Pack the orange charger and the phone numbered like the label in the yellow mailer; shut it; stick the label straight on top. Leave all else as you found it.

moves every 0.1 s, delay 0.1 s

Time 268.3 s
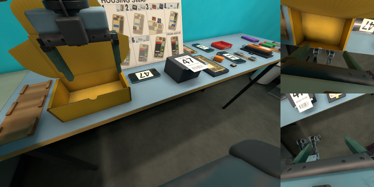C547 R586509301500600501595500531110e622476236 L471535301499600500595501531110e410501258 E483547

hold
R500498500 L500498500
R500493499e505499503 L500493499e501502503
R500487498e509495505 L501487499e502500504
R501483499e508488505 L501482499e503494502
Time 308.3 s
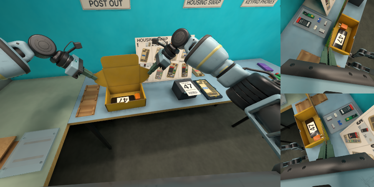C547 R511577362441581508512499599002e589551298 L442575349552581527545501411002e375529265 E497547

R497502492499518499500 L506501493499483500500
R497502491499518500500 L507501494499483500500
R496502492499518500500 L507501494499482500500
R495502492499518500500 L508501494499482501500
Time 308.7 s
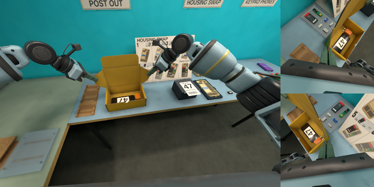C547 R510577359446581524539499592002e596552295 L444575346543581540568500426002e373525262 E497547

R495502493499518500500e505495499 L508501495499483501500e504485502
R495502493499518500500 L509501496499483500500e507484503
R495502494499518500500 L510501496499483500500e509487506
R494502494499518500500 L510501497500483500500
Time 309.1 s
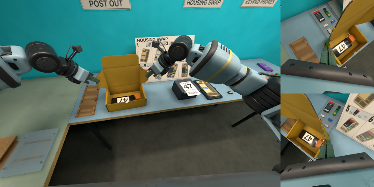C547 R508577356454580538563500578002e597550295 L446575344530581551586500448002e375519262 E497547

R493503494500518500500 L510501497500482500500
R493503494501517500500 L510501497501482500500
R493503494501517501500 L510501497502483500500
R493504494502518501500 L511502497502484500500
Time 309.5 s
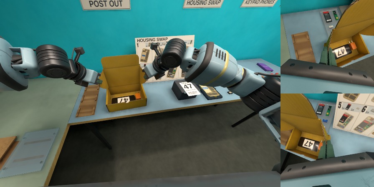C547 R506577353466579550582499557002e594550296 L449576342515580559597501475002e380516267 E497547

R492504494503518501500 L511502497503484500500
R492505494503517502500 L511503497504484499500e519496515
R493506494504516502500 L510504497505484499500e520495515
R493506493506515503500 L510505497506485499500
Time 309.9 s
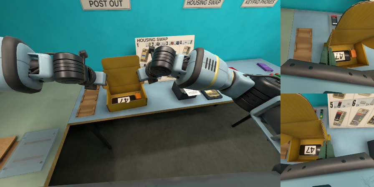C547 R503578351478576561593499536002e589551298 L453576340500576565600501498002e386515271 E497547

R494508493508513503500 L510506496508487500500
R495509493510511503500 L509508495510490500500
R496511492512508504500 L507510494513493500500
R498512492514505503500e499513498 L506511493515496501500
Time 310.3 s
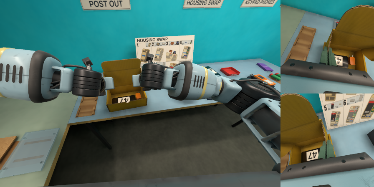C547 R501581347489564576599501513002e583557298 L456579338484564575598499521002e395517279 E497547

R499513492515502503500e502513497 L504512493515499502500e513513512
R500513493516500502500e503515496 L503513493516500502500e514515512
R500514493516499501500e502517495 L503514494516501503500e515519512
R500514494516499501500e502518494 L503514494516501503500e516522512
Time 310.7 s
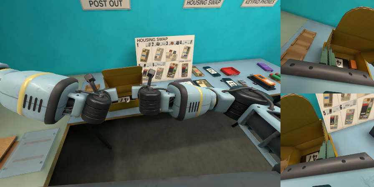C547 R501585344489542590599504511002e585563296 L457583335480542588597497524002e402524285 E497547

R500513495516499501500e501514495 L502515495516502503500
R501513496516498500500 L501514495515503504500e510528508
R501511497513497498500 L501512496512504504500e503529504
R501509497510497498500 L500510497509504504500e499524501
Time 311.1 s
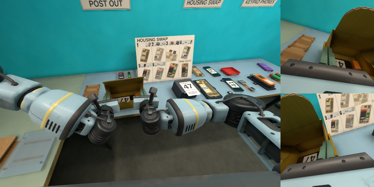C547 R502591341486519597599504514002e586570294 L457589332480518596598497521002e406536288 E497547

R500505499506497498500 L500507498505503503500e496517499
R499502500503498497512 L500504499501502502500e494512497
R499501500 L501503500500501501500
L501502500
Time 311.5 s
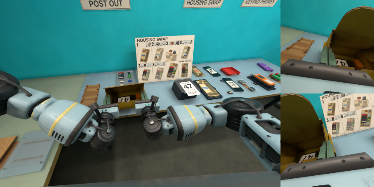C547 R502593341483510598599501517010e587571293 L457591332483510598598499518002e405541288 E497547

hold
R500500501500500500500
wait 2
R501500496500500499500
R502500492499501498524
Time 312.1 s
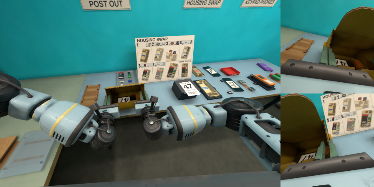C547 R502593341483511598599500517014e587571293 L457591332483510598598500518002e405541288 E497547

R504499487498502497500
R508496484497503495500
R517494486496504494500
R523492491496505493500
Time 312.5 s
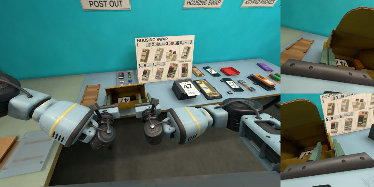C547 R505592335487515598599495514038e588570293 L457591332483510598599499517002e405541288 E497547

R525490498495503492500e515485500
R522489504494501491500e518479501
R515488507493497490500
R508488509493493489500
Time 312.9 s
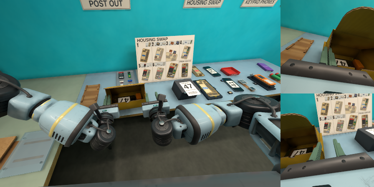C547 R515588334493524597598483512038e596562293 L457591332483510598598499517002e405541288 E497547

R503487510493491488500
R500488510492489488500
R499488510492488488500
R500487511492489488500
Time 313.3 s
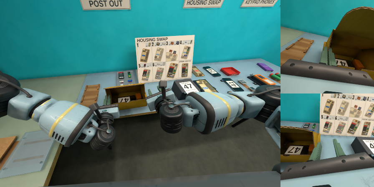C547 R516582338484537592590468529038e602551292 L457591332483510598598499517002e405541288 E497547

R500488510492489488500e509470498
R500488510492488489538
R499488508492488489500
R498488507492489488500
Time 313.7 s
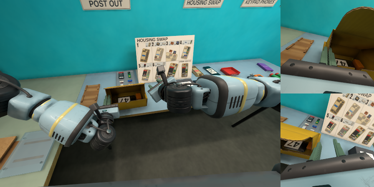C547 R516577343477551583576457548045e606539291 L457591332483510598598499517002e405541288 E497547

R496486504492489488500
R494486502492488488500
R493486500492488488500
R493486499492489488500
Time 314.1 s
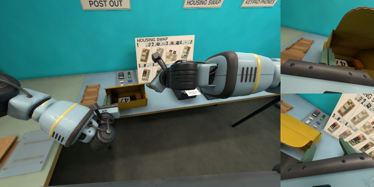C547 R515571345474563573560451563076e605531291 L457591332483510598598499517002e405541288 E497547

R492486499492489488500
R492486499492488488500
R490487498492488488500
R488488498492489488500e478482505
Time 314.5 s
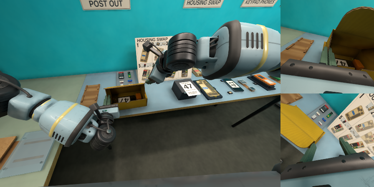C547 R511564344475577559536451580076e598521292 L457591332483510598598499517002e405541288 E497547

R482491497492489487500e471483507
R476495497492488487500e465487509
R471497497492488488500e461490509
R468499496492489488500
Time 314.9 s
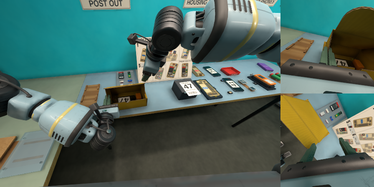C547 R502561343482588545512457589076e583515296 L457591332483510598598499517002e405541288 E497547

R467499496492489488500
R469499497493489489500
R475500498495491492500
R482500498496494494500
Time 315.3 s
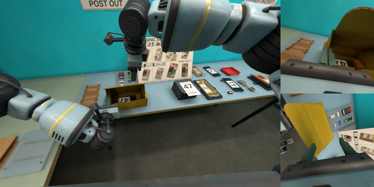C547 R488560341492594532489467594076e564514298 L457591332483510598599499517002e405541288 E497547

R490500499498497496500
R495500500
R499500500500499500500
hold
